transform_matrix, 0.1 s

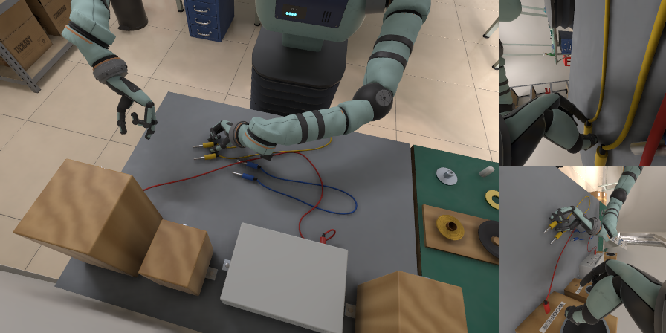R 592 -315 155, 66 -2 -75, -6 99 -9, 26, tips 12 13 104, 12 65 105, 5 37 62. L 487 -189 11, 30 -63 -71, 91 42 0, 13, tips 13 -22 104, 13 -57 106, 5 -37 62. Base. Camera 897 -2 635, -50 -9 -86, -23 97 3
right matrix: -0.746 -0.065 0.662 0.592 -0.106 0.994 -0.022 -0.315 -0.657 -0.087 -0.749 0.155; gripper: 0.026; thumb: 0.012 0.013 0.104; index: 0.012 0.065 0.105; middle: 0.005 0.037 0.062
left matrix: -0.297 0.908 0.296 0.487 0.649 0.419 -0.635 -0.189 -0.701 0.004 -0.714 0.011; gripper: 0.013; thumb: 0.013 -0.022 0.104; index: 0.013 -0.057 0.106; middle: 0.005 -0.037 0.062
base: 0.000 0.000 0.000

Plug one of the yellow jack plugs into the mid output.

right matrix: -0.746 -0.065 0.662 0.592 -0.106 0.994 -0.022 -0.315 -0.657 -0.086 -0.749 0.155; gripper: 0.025; index: 0.013 0.066 0.105
left matrix: -0.296 0.908 0.296 0.485 0.649 0.419 -0.634 -0.188 -0.700 0.004 -0.714 0.012; index: 0.012 -0.057 0.105
base: 0.000 0.000 0.001
